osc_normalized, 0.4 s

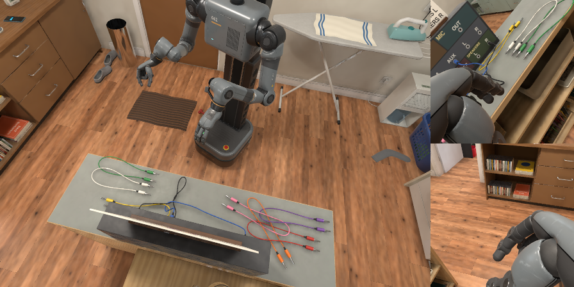R 483 -256 168, 46 30 -83, 32 -93 -16, 11, tips 17 27 124, 25 65 125, 6 44 75, -13 40 67. L 524 186 164, 0 0 -100, -100 0 0, 96, tips 17 13 122, 29 -106 123, 6 -107 125, -18 -107 121. Base. Camera 1031 566 1076, -45 -28 -85, -59 80 5

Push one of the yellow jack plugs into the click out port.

[0.001, 0.003, 0.001, 0.000, 0.000, 0.000, 0.77, 0.000, 0.000, 0.000, 0.000, 0.000, 0.000, 0.000, 0.000, 0.000, 0.000, 0.000, 0.000, -0.001, 0.004, 0.001, 0.000, 0.000, 0.000, -1.00, 0.000, 0.000, 0.000, 0.000, 0.000, 0.000, 0.000, 0.000, 0.000, 0.000, 0.000, 0.000, 0.234, -0.003, -0.054]
